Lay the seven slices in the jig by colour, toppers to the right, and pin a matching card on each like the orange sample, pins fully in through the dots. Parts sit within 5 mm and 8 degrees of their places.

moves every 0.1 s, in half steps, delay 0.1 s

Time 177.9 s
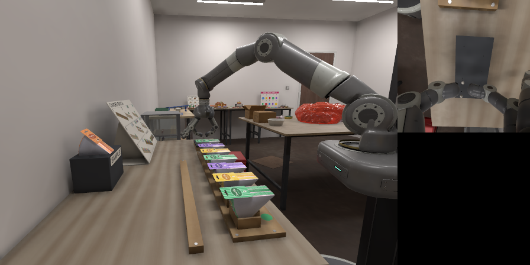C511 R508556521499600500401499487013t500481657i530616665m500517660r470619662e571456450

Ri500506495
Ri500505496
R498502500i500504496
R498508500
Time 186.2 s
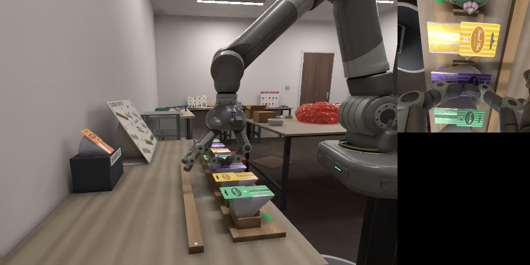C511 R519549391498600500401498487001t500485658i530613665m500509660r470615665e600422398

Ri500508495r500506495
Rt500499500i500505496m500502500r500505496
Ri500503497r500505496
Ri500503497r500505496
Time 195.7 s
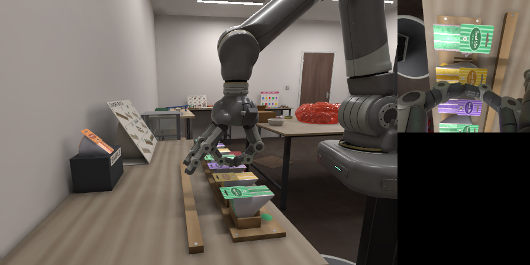C511 R522543371498600500401498487000t500487658i530614666m500508661r470614666e603421394

R500510500
R500508500
R500504502
hold
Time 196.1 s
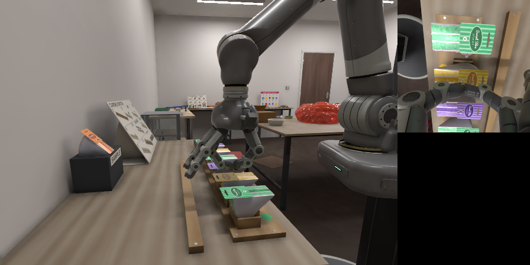C511 R522545371499600500401499487000t500487658i530614666m500508660r470614666e602421394

hold
R500500500
hold
R500502500
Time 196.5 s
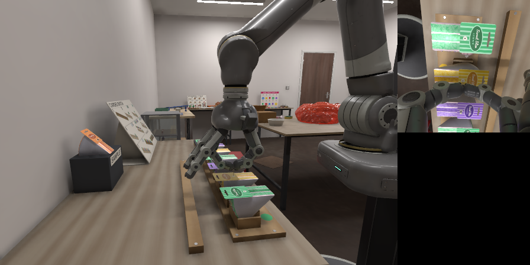C511 R522545371498600500401498487000t500487658i530614666m500508660r470614666e602421394

R500506500
R500512500
R500510500
hold
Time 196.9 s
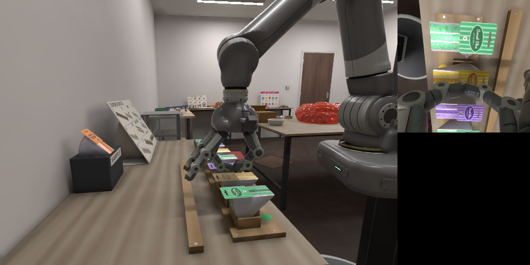C511 R522547371498600500401498487000t500487658i530614666m500508660r470614666e601421394

R500502502
hold
hold
R500500500
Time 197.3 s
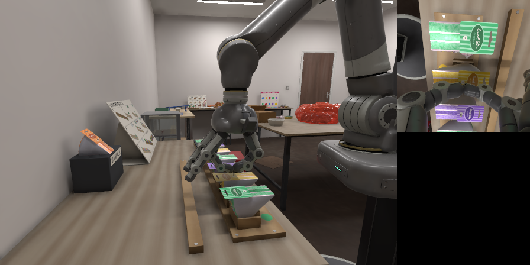C511 R522547371498600500401498487000t500487658i530614666m500508660r470614666e601421394

hold
R500504500
R500508500
R500510500
R500510500
R500508500
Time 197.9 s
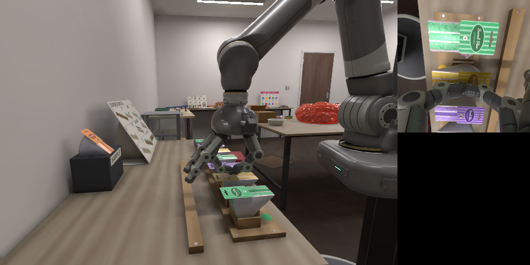C511 R522548371498600500401498487000t500487658i530614666m500508660r470614666e600422394

hold
hold
R500498500
hold
hold
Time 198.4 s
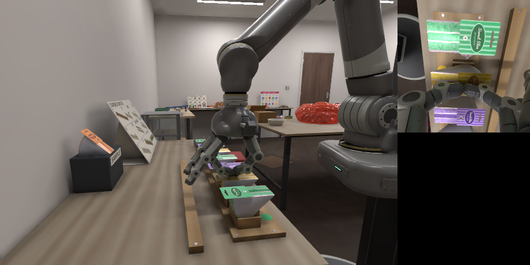C511 R522549371498600500401498487000t500487658i530614666m500508660r470614666e599422394

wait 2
Rt500501500
Rm500499500
Rt500499500m500501500
Rt500497500m500503500
Rt500494500i500502499m500507500r500502499
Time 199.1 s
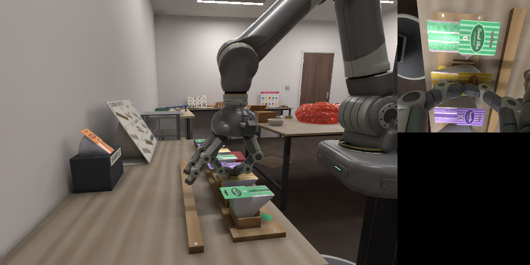C511 R522549371498600500401498487000t500487658i530614666m500508661r470614666e600422394

Ri500506495m500508500r500506495
Ri500508494r500508494
Ri500507494r500507494
Rt500499499i500505495r500505495
